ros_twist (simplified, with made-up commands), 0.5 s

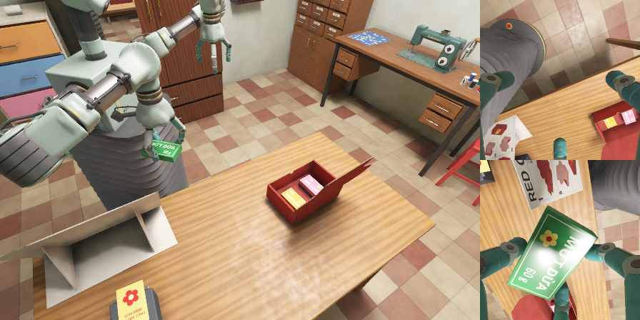R 363 -233 389, 1 -1 -100, 0 100 -1, 66, tips 0 -49 147, 31 21 146, -31 20 146. L 361 230 426, 0 0 -100, 64 77 0, 112, tips 0 65 147, 55 -32 146, -56 -32 147. Base. Camera 706 -700 876, -17 68 -71, 97 25 1

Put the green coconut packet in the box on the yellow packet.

right_twist: {linear: {x: -0.002, y: -0.002, z: -0.001}, angular: {x: 0.01, y: 0.01, z: 0.00}}
right_gripper: {position: 0.046}
right_thumb: {thumb_x: 0.000, thumb_y: 0.017, thumb_z: -0.002}
right_index: {index_x: -0.024, index_y: -0.015, index_z: -0.007}
right_middle: {middle_x: 0.022, middle_y: -0.014, middle_z: -0.007}
left_twist: {linear: {x: -0.001, y: -0.002, z: 0.001}, angular: {x: 0.00, y: 0.00, z: 0.00}}
left_gripper: {position: 0.112}
left_thumb: {thumb_x: 0.000, thumb_y: 0.000, thumb_z: 0.000}
left_index: {index_x: 0.000, index_y: 0.000, index_z: 0.000}
left_middle: {middle_x: 0.000, middle_y: 0.000, middle_z: 0.000}
cmd_vel: {linear: {x: 0.000, y: 0.000}, angular: {z: 0.000}}
